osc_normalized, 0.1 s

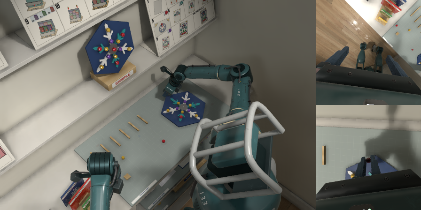R 413 -625 65, 38 -8 -92, -20 -98 1, 15. L 401 115 388, 0 0 -100, 0 -100 0, 110. Base. Camera 139 481 1354, 18 -61 -77, -96 -27 -1

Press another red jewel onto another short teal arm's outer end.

[-0.159, -0.004, -0.002, -0.001, 0.006, 0.140, 1.00, 0.000, 0.000, 0.000, 0.000, 0.000, 0.000, -1.00, 0.000, 0.000, 0.000]
